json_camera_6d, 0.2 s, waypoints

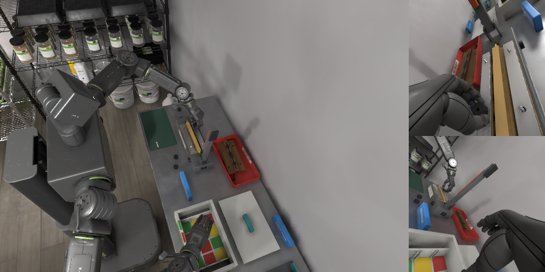R -23 343 912, 11 20 97, 37 -92 15, 81, tips 13 -11 103, 18 89 104, 3 89 105, -11 90 102, -24 88 86. L -50 -61 1341, -8 58 81, -78 -55 31, 16, tips 14 -26 104, 20 -54 105, 4 -55 105, -8 -35 47, -18 -35 43. Base. Camera 1978, 7 -59 -80
{"right": {"position": [-0.023, 0.343, 0.912], "rotation": [-0.923, -0.343, 0.175, 0.369, -0.918, 0.148], "gripper": 0.081, "thumb": [0.013, -0.011, 0.103], "index": [0.018, 0.089, 0.104], "middle": [0.003, 0.089, 0.105], "ring": [-0.011, 0.090, 0.102], "little": [-0.024, 0.088, 0.086]}, "left": {"position": [-0.050, -0.061, 1.341], "rotation": [-0.626, 0.603, -0.495, -0.776, -0.547, 0.315], "gripper": 0.016, "thumb": [0.014, -0.026, 0.104], "index": [0.020, -0.054, 0.105], "middle": [0.004, -0.055, 0.105], "ring": [-0.008, -0.035, 0.047], "little": [-0.018, -0.035, 0.043]}, "base": [0.000, 0.000, 0.000]}

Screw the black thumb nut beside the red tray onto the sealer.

{"right": {"position": [-0.023, 0.343, 0.912], "rotation": [-0.923, -0.343, 0.174, 0.369, -0.917, 0.149], "gripper": 0.081, "thumb": [0.013, -0.010, 0.104], "index": [0.018, 0.089, 0.104], "middle": [0.003, 0.089, 0.105], "ring": [-0.011, 0.090, 0.102], "little": [-0.023, 0.088, 0.086]}, "left": {"position": [-0.050, -0.062, 1.343], "rotation": [-0.956, 0.194, -0.221, -0.286, -0.788, 0.545], "gripper": 0.001, "thumb": [0.013, -0.045, 0.097], "index": [0.018, -0.045, 0.103], "middle": [0.004, -0.045, 0.101], "ring": [-0.008, -0.035, 0.047], "little": [-0.018, -0.034, 0.043]}, "base": [0.000, 0.000, 0.000]}
